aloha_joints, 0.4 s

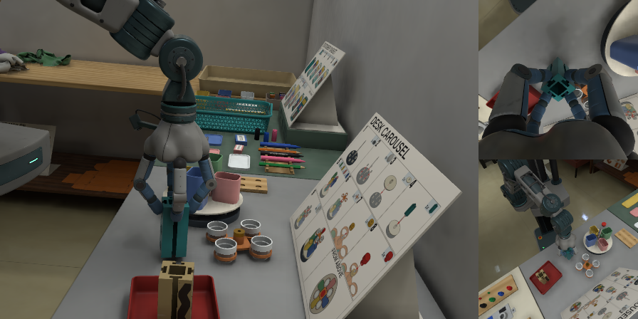R joints 66 -89 35 91 0 54 -4, 525 22 107, 0 0 -100, 88 47 0, 38, tips 0 -28 157, 28 0 157, 0 29 157, -29 0 157. Torso joints 579. Camera 808 -699 470, -22 92 -33, 96 26 8
[1.151, -1.561, 0.603, 1.591, -0.002, 0.943, -0.078, 0.24, 0.000, -0.028, 0.157, 0.028, 0.000, 0.157, 0.000, 0.029, 0.157, -0.029, 0.000, 0.157, 0.579]

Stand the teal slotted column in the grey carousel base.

[1.054, -1.554, 0.506, 1.488, -0.013, 1.148, 0.128, 0.14, 0.000, -0.015, 0.151, 0.006, 0.000, 0.146, 0.000, 0.005, 0.146, -0.005, 0.000, 0.146, 0.581]
